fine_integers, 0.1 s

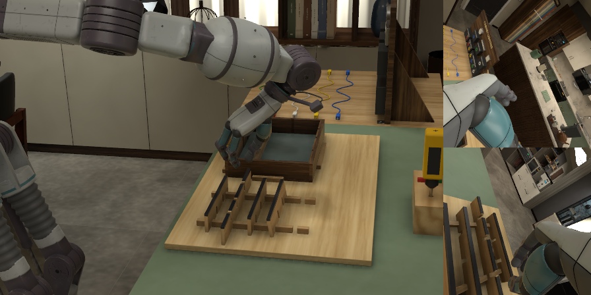R 704 -69 124, -26 22 -94, -70 -72 3, 18, tips 21 39 153, 30 77 154, 5 77 154. L 678 141 655, 84 -49 -21, -38 -83 40, 119, tips 21 14 152, 30 -130 154, 6 -130 154. Camera 1195 -1586 807, -31 87 -38, 95 32 -3
70421,-6899,12359,-27721,11364,4927,1802,2108,3861,15292,3029,7674,15446,549,7733,15399,67768,14096,65528,20745,-1075,14883,11900,2139,1367,15189,2990,-12969,15356,581,-13020,15446

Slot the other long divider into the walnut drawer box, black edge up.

70693,-8516,12400,-26208,13052,5461,1799,2107,3873,15291,3026,7647,15439,547,7739,15396,67736,14107,65643,20737,-1074,14898,11900,2139,1367,15189,2990,-12969,15356,581,-13020,15446
